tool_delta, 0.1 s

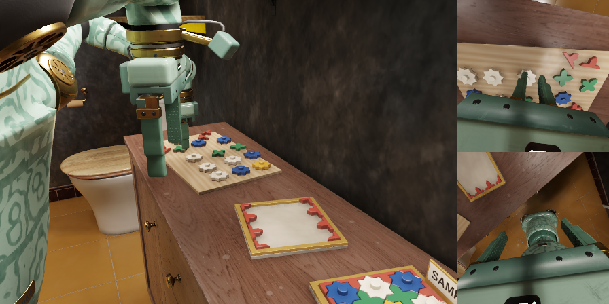R -86 169 457, 0 100 0, -4 0 -100, 110. L -136 348 993, 0 100 0, -32 0 95, 22. Base. Camera 1169, -1 36 93, 100 3 0

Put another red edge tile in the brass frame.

R500500500500500500500 L524552503500500497500 B500500500
